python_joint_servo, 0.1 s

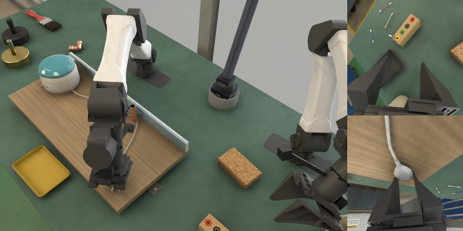R joints 34 40 66 52 91 -1, 470 -30 14, 32 19 -93, -56 83 -3, 34. L joints -37 -26 141 43 55 80, 312 323 76, 59 -27 -76, -79 -41 -46, 75. Camera 698 335 734, -52 -41 -75, -62 78 0
right.servo_j([0.590, 0.697, 1.156, 0.910, 1.592, -0.016])
right.gripper.move(0.034)
left.servo_j([-0.641, -0.459, 2.462, 0.749, 0.965, 1.398])
left.gripper.move(0.075)

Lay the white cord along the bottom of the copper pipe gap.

right.servo_j([0.585, 0.696, 1.156, 0.909, 1.604, -0.024])
right.gripper.move(0.049)
